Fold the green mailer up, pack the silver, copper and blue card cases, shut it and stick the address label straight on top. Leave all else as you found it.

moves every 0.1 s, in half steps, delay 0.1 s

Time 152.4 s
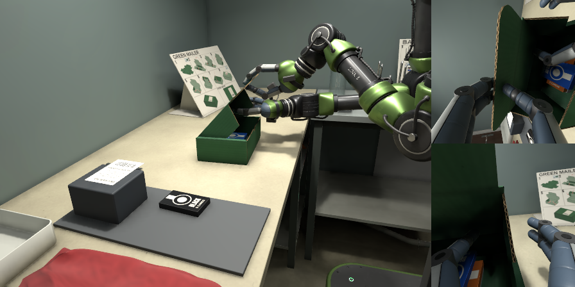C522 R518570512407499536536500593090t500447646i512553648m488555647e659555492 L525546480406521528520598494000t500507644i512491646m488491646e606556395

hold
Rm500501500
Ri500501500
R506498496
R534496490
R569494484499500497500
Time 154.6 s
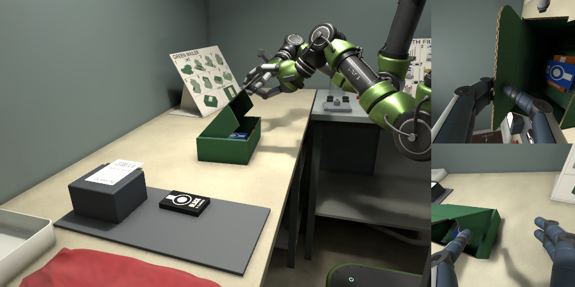C522 R527560530425564486493513599105t500438645i512561647m488561647e632555504 L525546480406521528520598494000t500507644i512491646m488491646e606556395

R363482464497460485500
R373488446494464477500t500498500
R395494433492474467500
R419500425490482459500
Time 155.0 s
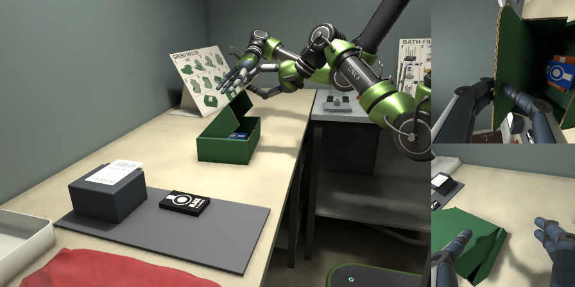C522 R506558526436570469472517595105t500438645i512561647m488561647e608546516 L525546480406521528520598494000t500507644i512491646m488491646e606556395

R440504420489488452500
R452508417488492449500
R460510416488494449500
R461510417488494449500
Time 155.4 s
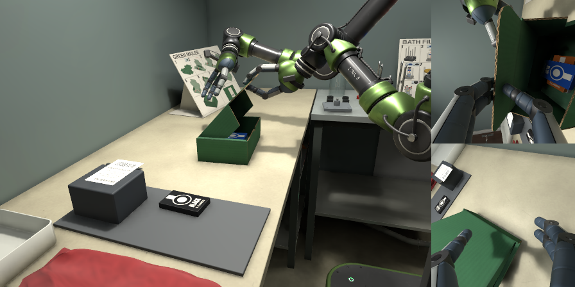C522 R495559514458581460470529591106t500438645i512561647m488561647e591537518 L525546480406521528520598494000t500507644i512491646m488491646e606556395

R460510419488494449500
R463514418490494450500 L503500499501500503500
R476528416490496454500 L504502497504500513500
R492544415492496462500 L505508498510500525500
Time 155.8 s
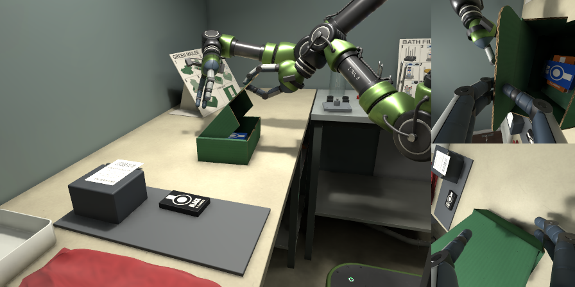C522 R490562501483587454477542588106t500438645i512561647m488561647e577525516 L525546480406521528520598494000t500507644i512491646m488491646e606556395

R513558426495498475500 L508514497511500535500
R527560442 L511522497513500540500
R529546465498500495500 L512528495514500543500
R519526480 L512532495513500545500
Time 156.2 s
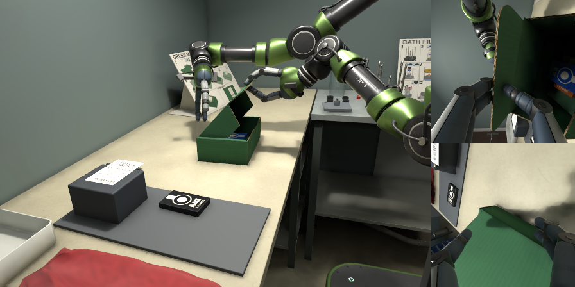C522 R490569489499587451483548586106t500438645i512561647m488561647e572520512 L526547480404505528505600499000t500507644i512490646m488491647e608556389

L509536496513502545500t500489495i500514493m500515493
L505538498513502545500
L503540499514502543500
L497542501514502543500
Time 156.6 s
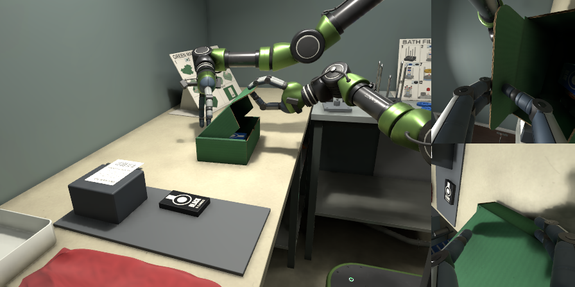C522 R492573487499587450484549586106t500438645i512561647m488562647e574523510 L527551479406480528481598505000t500506643i512489646m488490647e611556382

L495544502514500543500t500491497i500517493m500517492
L491544504513502540500
Rm500497500 L488540505510502530500
Rm500496501 L486536506t500494498i500518492m500519491
